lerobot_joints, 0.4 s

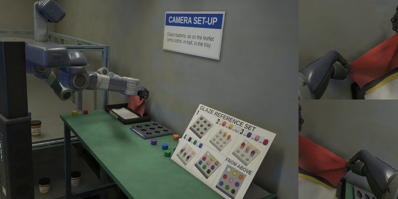R joints 1 78 -92 61 16 -70 95, 700 15 144, 45 -2 -89, 86 -25 44, 0, tips 10 64 117, 22 42 122, 5 76 124, -10 43 56, -22 42 51. L joints 22 53 -27 58 44 -46 -20, 755 210 149, 41 -17 -89, -86 25 -45, 0, tips 12 -51 119, 21 -39 121, 5 -60 124, -10 -43 56, -22 -42 51. Torso joints 606. Base. Camera -531 -1308 627, 68 69 -26, 72 -69 6
{"right_j1.pos": 1.4, "right_j2.pos": 78.2, "right_j3.pos": -92.2, "right_j4.pos": 61.3, "right_j5.pos": 16.1, "right_j6.pos": -69.9, "right_j7.pos": 94.7, "right_grip.pos": 0, "right_thumb_x.pos": 10.0, "right_thumb_y.pos": 64.1, "right_thumb_z.pos": 117.0, "right_index_x.pos": 21.8, "right_index_y.pos": 41.6, "right_index_z.pos": 122.3, "right_middle_x.pos": 4.7, "right_middle_y.pos": 75.8, "right_middle_z.pos": 124.5, "right_ring_x.pos": -10.0, "right_ring_y.pos": 43.1, "right_ring_z.pos": 55.7, "right_little_x.pos": -21.8, "right_little_y.pos": 41.6, "right_little_z.pos": 51.1, "left_j1.pos": 21.9, "left_j2.pos": 53.3, "left_j3.pos": -27.3, "left_j4.pos": 57.7, "left_j5.pos": 43.7, "left_j6.pos": -45.7, "left_j7.pos": -19.8, "left_grip.pos": 0, "left_thumb_x.pos": 11.8, "left_thumb_y.pos": -51.0, "left_thumb_z.pos": 119.1, "left_index_x.pos": 20.8, "left_index_y.pos": -38.7, "left_index_z.pos": 121.0, "left_middle_x.pos": 4.6, "left_middle_y.pos": -60.0, "left_middle_z.pos": 123.5, "left_ring_x.pos": -10.0, "left_ring_y.pos": -42.6, "left_ring_z.pos": 56.0, "left_little_x.pos": -21.8, "left_little_y.pos": -41.7, "left_little_z.pos": 51.0, "t1.pos": 606.0, "forward.pos": 0.0, "left.pos": 0.0, "turn_left.pos": 0.0}

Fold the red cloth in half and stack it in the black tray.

{"right_j1.pos": 2.0, "right_j2.pos": 77.3, "right_j3.pos": -92.5, "right_j4.pos": 64.7, "right_j5.pos": 15.1, "right_j6.pos": -72.6, "right_j7.pos": 96.0, "right_grip.pos": 1, "right_thumb_x.pos": 20.4, "right_thumb_y.pos": 88.3, "right_thumb_z.pos": 99.1, "right_index_x.pos": 15.9, "right_index_y.pos": 26.4, "right_index_z.pos": 113.2, "right_middle_x.pos": 5.4, "right_middle_y.pos": 60.7, "right_middle_z.pos": 119.2, "right_ring_x.pos": -10.4, "right_ring_y.pos": 42.7, "right_ring_z.pos": 55.8, "right_little_x.pos": -21.3, "right_little_y.pos": 41.4, "right_little_z.pos": 51.3, "left_j1.pos": 23.7, "left_j2.pos": 50.5, "left_j3.pos": -27.5, "left_j4.pos": 62.2, "left_j5.pos": 42.8, "left_j6.pos": -47.3, "left_j7.pos": -19.2, "left_grip.pos": 0, "left_thumb_x.pos": 20.6, "left_thumb_y.pos": -77.4, "left_thumb_z.pos": 101.4, "left_index_x.pos": 16.4, "left_index_y.pos": -27.6, "left_index_z.pos": 113.9, "left_middle_x.pos": 5.0, "left_middle_y.pos": -42.4, "left_middle_z.pos": 114.6, "left_ring_x.pos": -10.3, "left_ring_y.pos": -42.3, "left_ring_z.pos": 56.2, "left_little_x.pos": -21.3, "left_little_y.pos": -41.4, "left_little_z.pos": 51.2, "t1.pos": 606.0, "forward.pos": 0.0, "left.pos": -0.1, "turn_left.pos": 0.0}
